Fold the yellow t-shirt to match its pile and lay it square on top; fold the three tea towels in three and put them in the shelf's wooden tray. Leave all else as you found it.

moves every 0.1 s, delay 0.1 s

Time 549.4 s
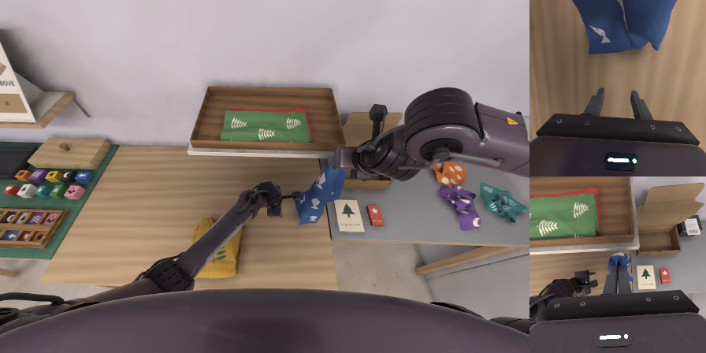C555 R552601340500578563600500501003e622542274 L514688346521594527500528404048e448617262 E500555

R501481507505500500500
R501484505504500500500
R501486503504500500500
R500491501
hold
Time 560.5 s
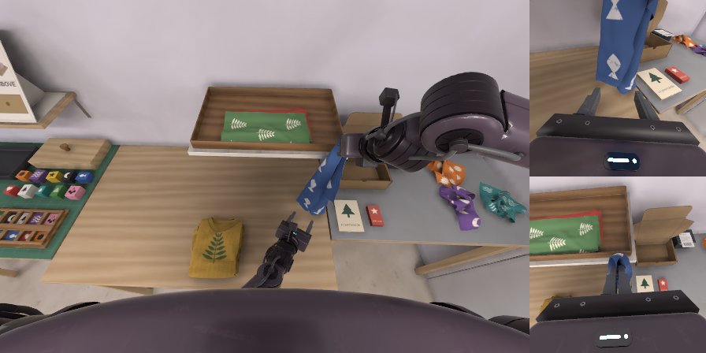C555 R554593344500572569600500501003e623541272 L537679330546540579587500450062e454620228 E500555

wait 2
L500495496500499500500
L501489492501498500497
L502485489501498500500
L503484488501498500500
L504482488501497499500
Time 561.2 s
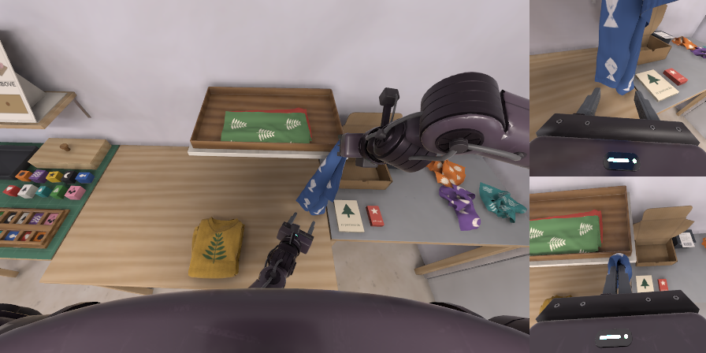C555 R554593344500572569600500501003e623541271 L538676328544540580588500452062e454620225 E500555

L505480488501497499500
L506477490501497499500
L507475492501497499495
L508474494502497500500e503500500
L508473496502497500500e502501506
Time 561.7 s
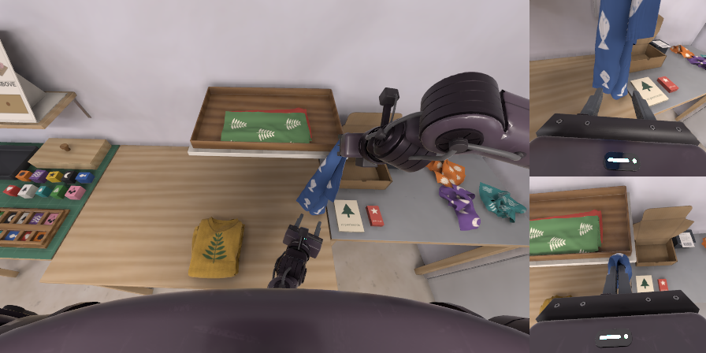C555 R554593344500572569600500501003e623541272 L541664322540538583590499456054e456618218 E500555

L509473497501497499500e503501509
L510474498501497499500e503502513
L506483499e499504516
Le495504517
L499498499500499500497e494504517
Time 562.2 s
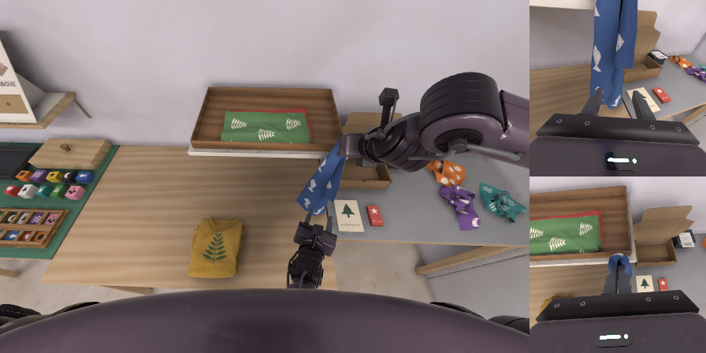C555 R554593344500572569600500501003e623541272 L546651321536536586592500461054e456619223 E500555

L503489498501499500500e502501511
L508480498501498500500e509500509
L508483498e505501516
L503493499e497502523
Le492502525
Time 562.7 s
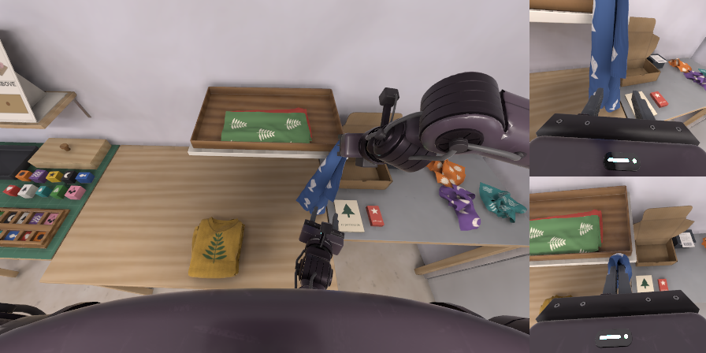C555 R554593344500572569600500501003e623541272 L549645321534535587593500463051e456620230 E500555

Le492501526
L501494499e499500521
L506484498501498499500e509498510
L508482498e512498510
L505491498e503498521
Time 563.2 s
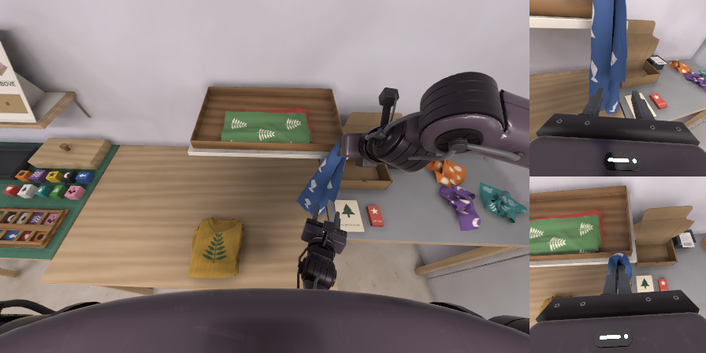C555 R554593344500572569600500501003e623541271 L550642321534535588593500464051e455620241 E500555

Le497496531
Le496494533
Le498493533
Le500492532
Le501490531
